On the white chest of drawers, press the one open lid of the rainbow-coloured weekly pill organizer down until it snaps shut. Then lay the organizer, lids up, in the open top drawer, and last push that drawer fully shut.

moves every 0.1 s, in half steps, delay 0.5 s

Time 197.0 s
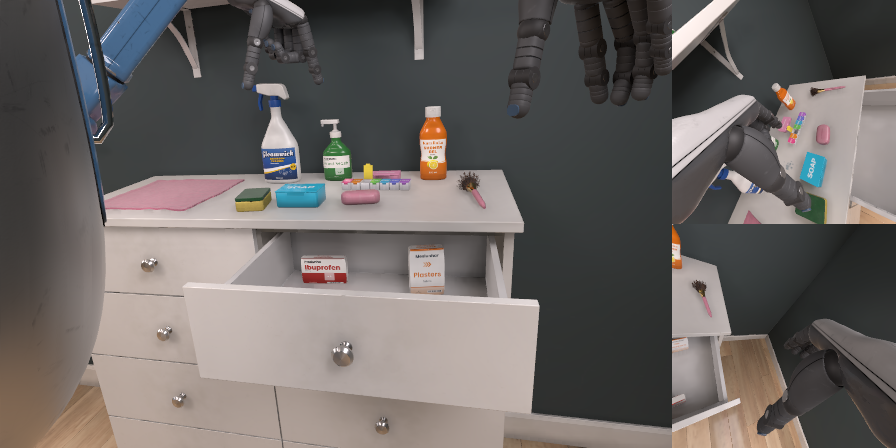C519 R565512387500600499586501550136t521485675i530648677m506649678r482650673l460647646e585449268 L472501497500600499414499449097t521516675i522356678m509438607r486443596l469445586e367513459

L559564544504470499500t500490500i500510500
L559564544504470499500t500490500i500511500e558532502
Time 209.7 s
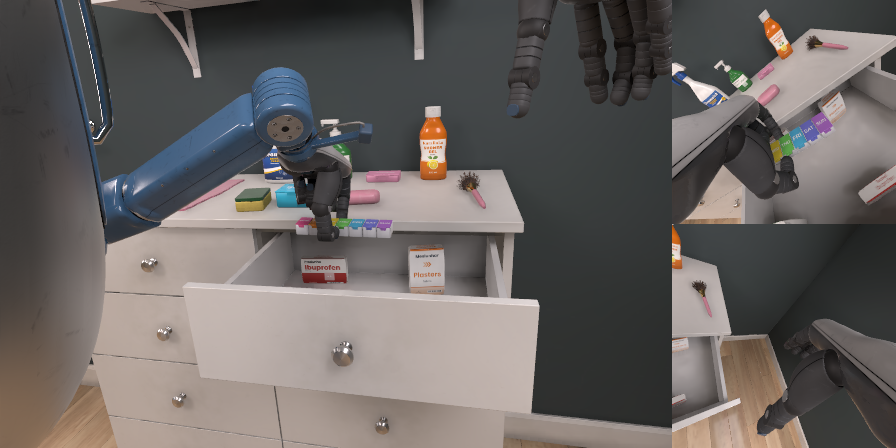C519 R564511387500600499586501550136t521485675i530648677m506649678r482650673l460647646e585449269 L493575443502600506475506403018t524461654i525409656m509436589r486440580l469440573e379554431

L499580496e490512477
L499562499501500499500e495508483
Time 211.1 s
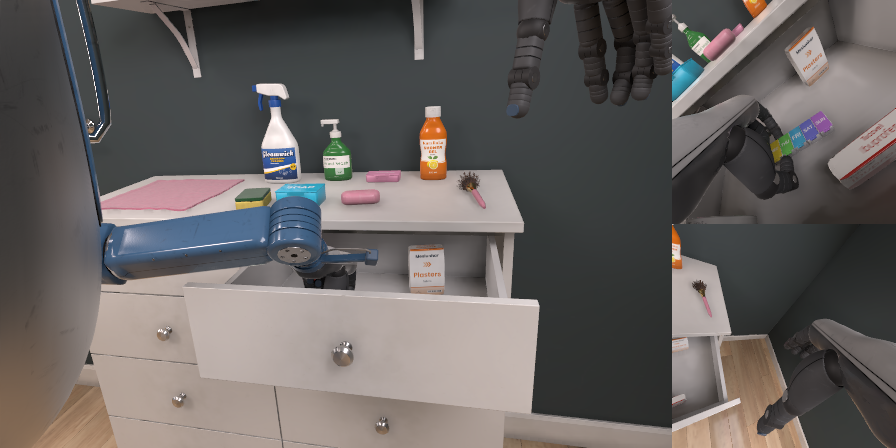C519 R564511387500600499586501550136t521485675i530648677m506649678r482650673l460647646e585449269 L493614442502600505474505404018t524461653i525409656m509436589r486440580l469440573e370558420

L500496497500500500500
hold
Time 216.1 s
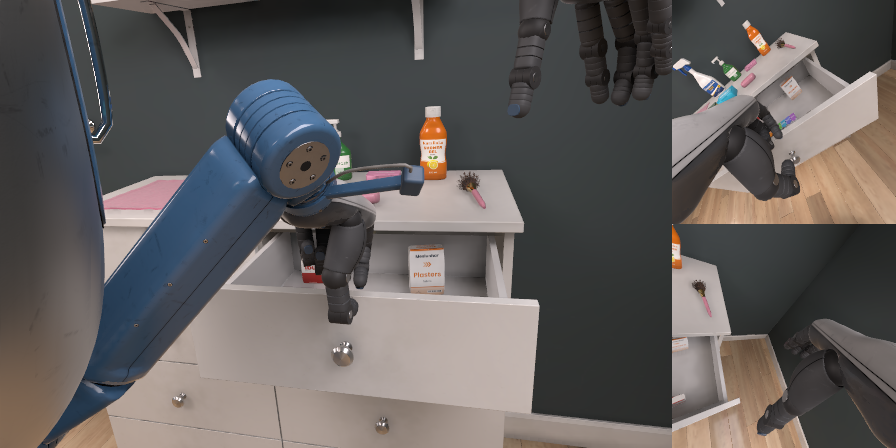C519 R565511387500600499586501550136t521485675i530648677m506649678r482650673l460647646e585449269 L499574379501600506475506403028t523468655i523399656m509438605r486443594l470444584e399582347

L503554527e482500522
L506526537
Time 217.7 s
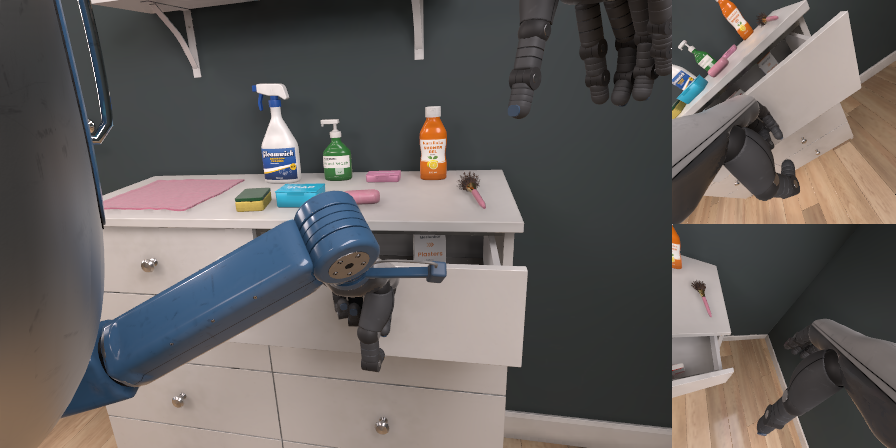C519 R565511387500600499586501550136t521485675i530648677m506649678r482650673l460647646e585449269 L509604408501600505474505403028t523468655i523400656m509438605r486443594l470444584e394582370

L516494575
L513494566i500497500
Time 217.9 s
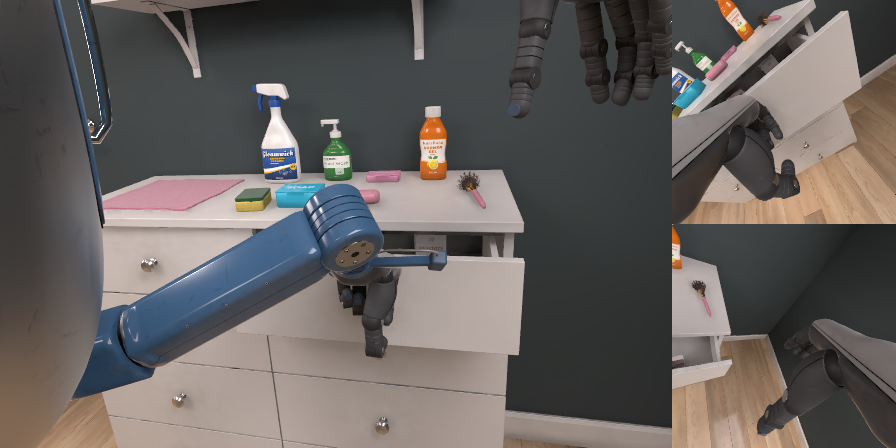C519 R565512387500600499586500550136t521485675i530648677m506649678r482650673l460647646e585449269 L511604416501600506475506403028t523468655i524400657m509438605r486443594l470444584e396581379

L510494553
L506496537
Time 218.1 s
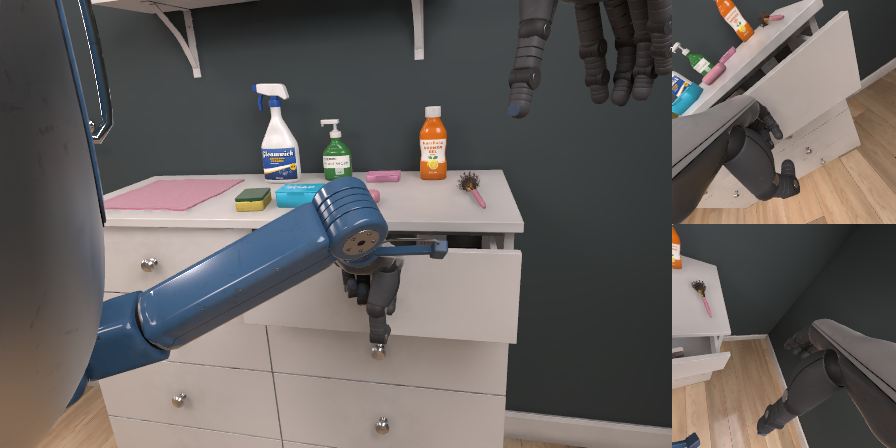C519 R565512387500600499586501550136t521485675i530648677m506649678r482650673l460647646e585449269 L513604425500600505474505403028t523468655i523399657m509438605r486443594l470444584e398580381

L505496530
L506496524i499499499
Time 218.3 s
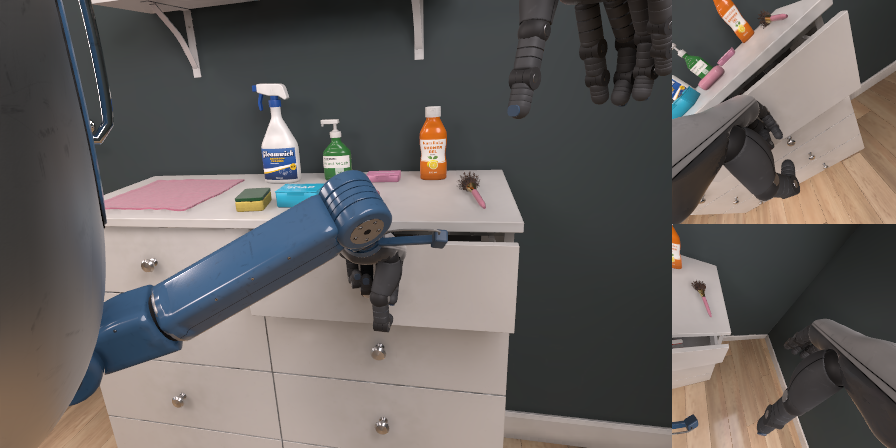C519 R565512387500600499586501550136t521485675i530648677m506649678r482650673l460647646e585449269 L515604431500600505474505403028t523468655i523399657m509438605r486443594l470444584e400580383

L505496520i500502500
hold
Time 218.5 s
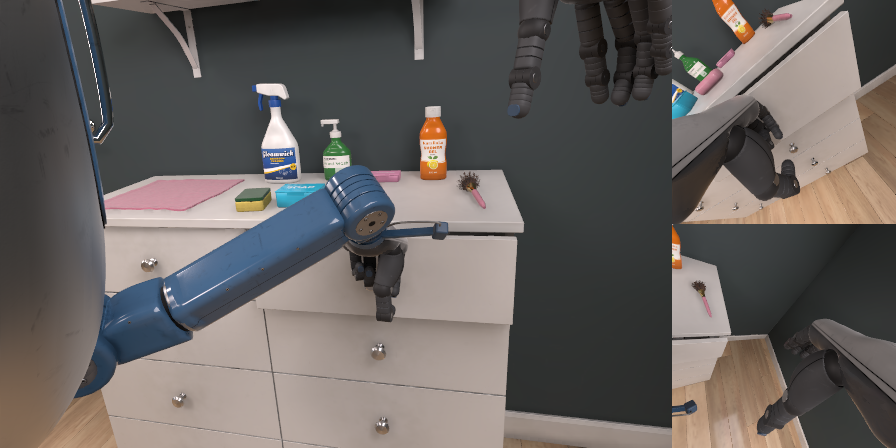C519 R565511387500600499586501550136t521485675i530648677m506649678r482650673l460647646e585449269 L516604438500600505475505403028t523468655i523399657m509438605r486443594l470444584e402580386

L500498508
hold
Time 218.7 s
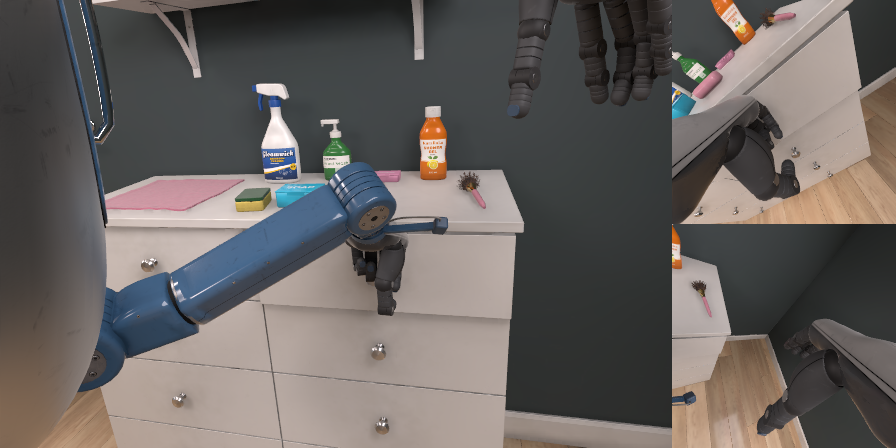C519 R565512387500600499586501550136t521485675i530648677m506649678r482650673l460647646e585449269 L517603442500600505475505403029t523468655i523398657m509438605r486443594l470444584e403579388

hold
L495494486t500499500
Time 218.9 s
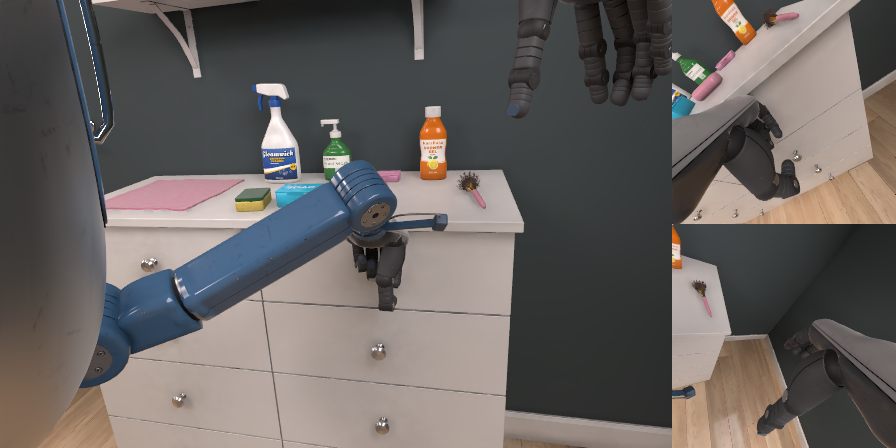C519 R564511387500600499586501550136t521485675i530648677m506649678r482650673l460647646e585449269 L518603445501600505475505403028t523468655i523399656m509438605r486443594l470444584e404579390

L489486464t499503504i498492504
L485480438t496506510i498492510e494504478
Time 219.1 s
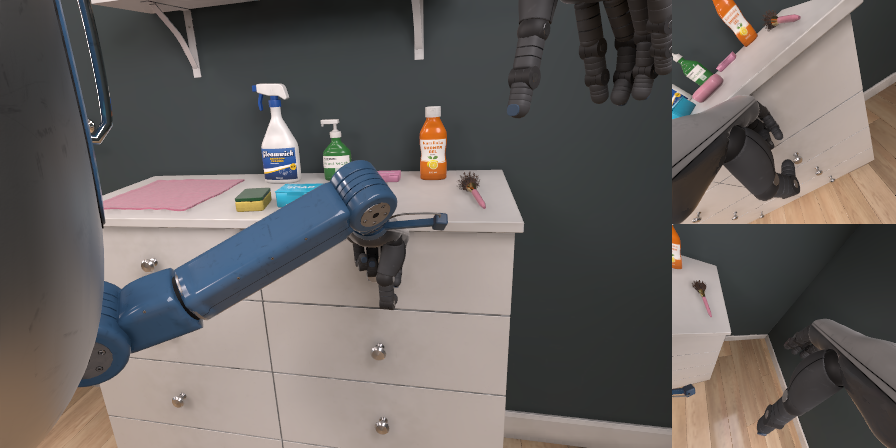C519 R564511387500600499586500550136t521485675i530648677m506649678r482650673l460647646e585449269 L518603446501600506475506403027t523468655i524402656m509438605r486443594l470444584e404579390

L480476424t496508515i499493514e492506473
L479476420t500505515i500497515e493508468
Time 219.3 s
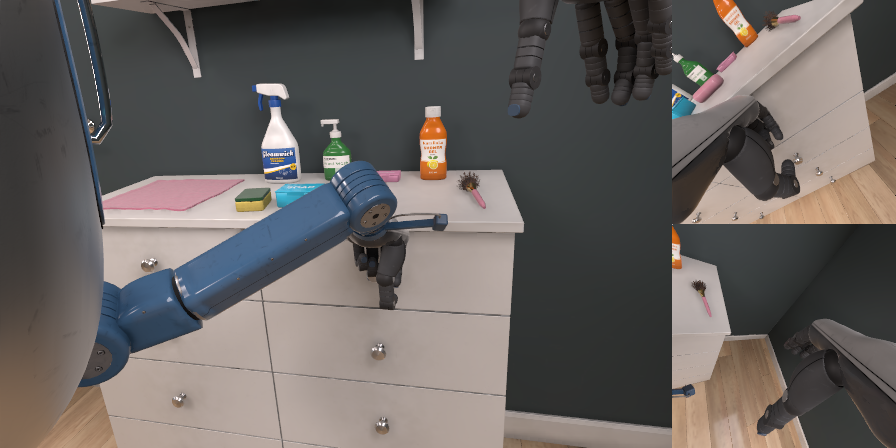C519 R565511387500600499586501550136t521485675i530648677m506649678r482650673l460647646e585449269 L518603446501600507475507403027t523468655i524402656m509438605r486443594l470444584e404579390

L481478425t503505511i500500509e497508470
L485482441i500497506
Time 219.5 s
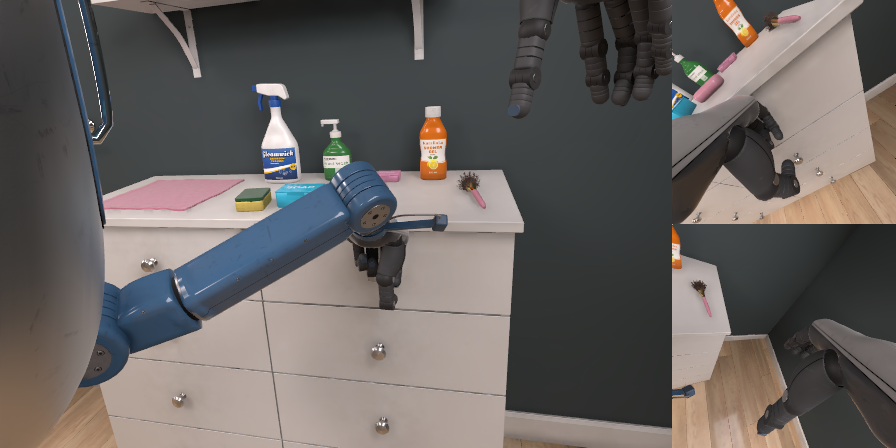C519 R565512387500600499586501550136t521485675i530648677m506649678r482650673l460647646e585449269 L518603445501600507475507403028t523468655i523400656m509438605r486443594l470444584e404579389

L490486458
L493494477t501502500
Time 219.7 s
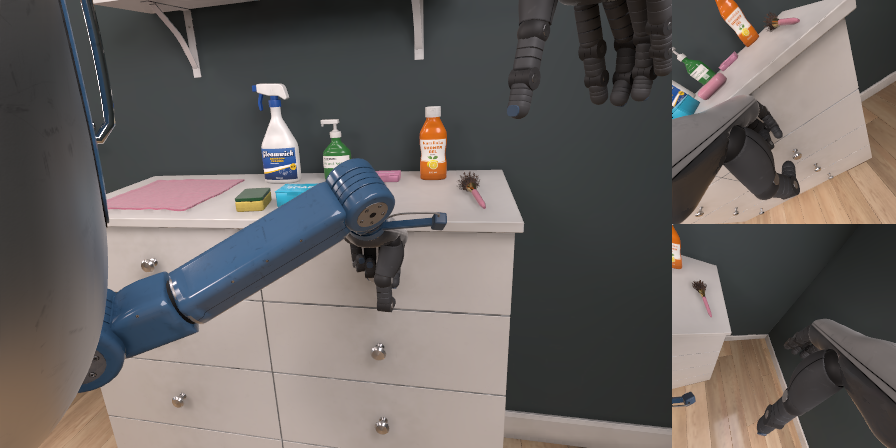C519 R565512388500600499586501550136t521485675i530648677m506649678r482650673l460647646e585449269 L516600437502600506475506403036t521472662i521392664m509438605r486443594l470444584e401580385

Lt501502500
Lt498502501
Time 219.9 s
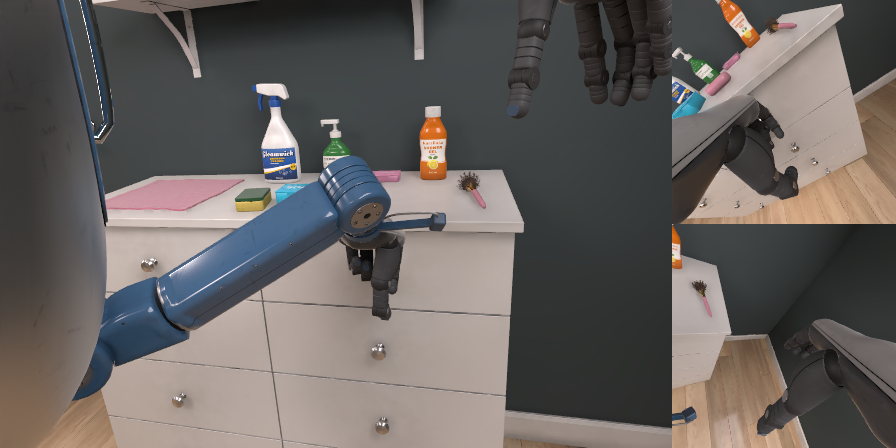C519 R564511387500600499586501550136t521485675i530648677m506649678r482650673l460647646e585449269 L514598429502600506475506403041t521476672i522390675m509438605r486443594l470444584e400581382

Lt498500501
Lt498500500
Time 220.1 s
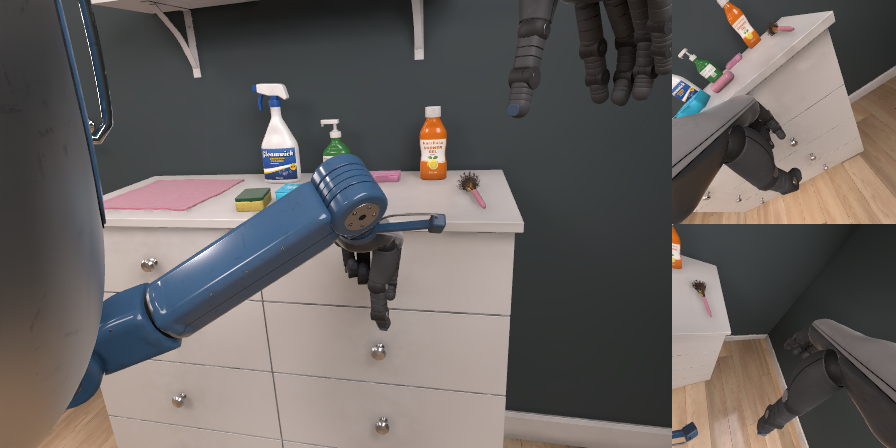C519 R565511387500600499586501550136t521485675i530648677m506649678r482650673l460647646e585449269 L513596424502600506475506403044t523479676i521388678m509438605r486443594l470444584e399581379

hold
hold
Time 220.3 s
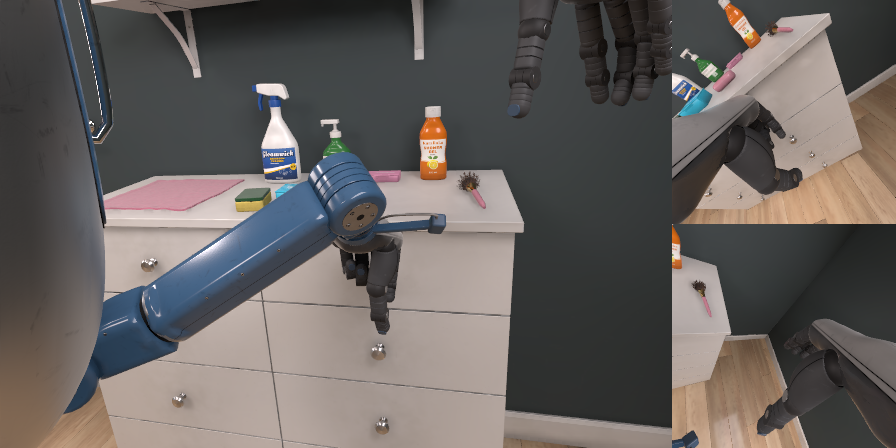C519 R565512387500600499586501550136t521485675i530648677m506649678r482650673l460647646e585449269 L512596422501600506475506403046t523479676i522387678m509438605r486443594l470444584e399581379

hold
hold
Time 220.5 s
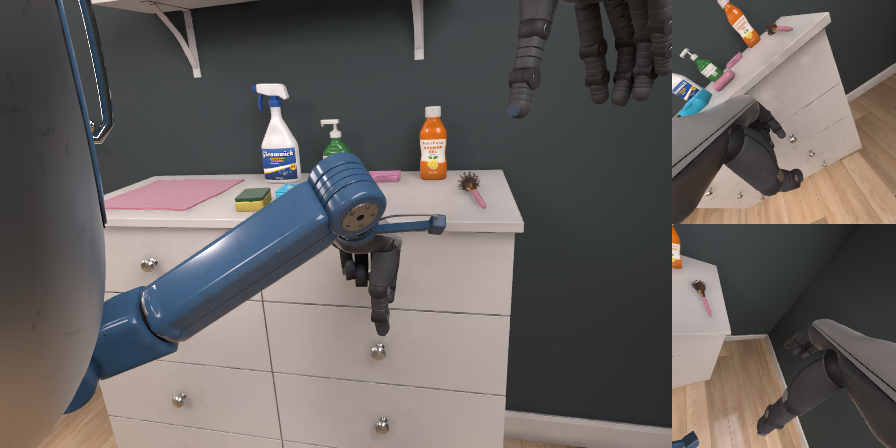C519 R565512387500600499586501550136t521485675i530648677m506649678r482650673l460647646e585449269 L512596422501600505475505403047t522481677i522387678m509438605r486443594l470444584e400581379

hold
hold
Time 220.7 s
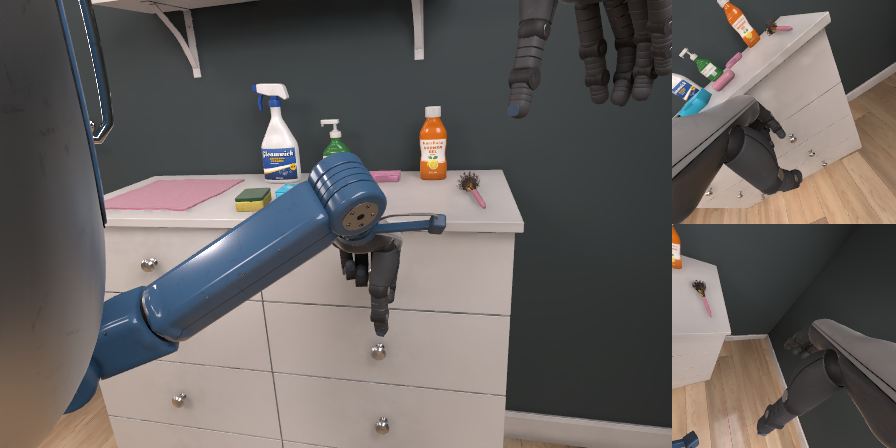C519 R565512387500600499586501550136t521485675i530648677m506649678r482650673l460647646e585449269 L512596422501600505475505403047t522480677i522387678m509438605r486443594l470444584e400581379

hold
hold
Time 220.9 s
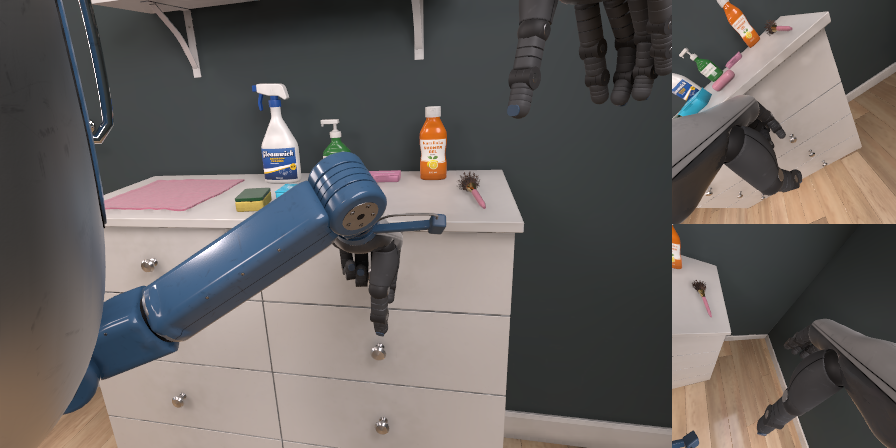C519 R565512387500600499586501550136t521485675i530648677m506649678r482650673l460647646e585449269 L512596422501600505475505403047t521480676i522387678m509438605r486443594l470444584e400581379

hold
hold
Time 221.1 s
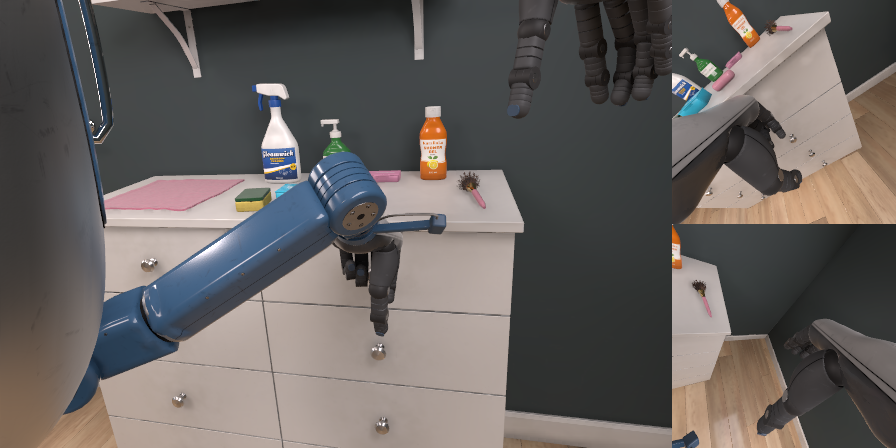C519 R565512387500600499586501550136t521485675i530648677m506649678r482650673l460647646e585449269 L512596422501600505475505403047t521480676i522387678m509438605r486443594l470444584e400581379

hold
hold
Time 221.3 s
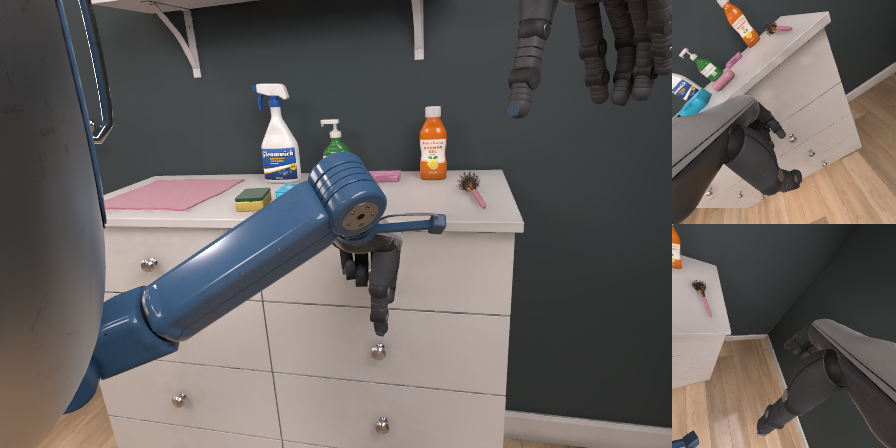C519 R565512387500600499586501550136t521485675i530648677m506649678r482650673l460647646e585449269 L512596422501600505475505403047t521480676i522387678m509438605r486443594l470444584e400581379

done
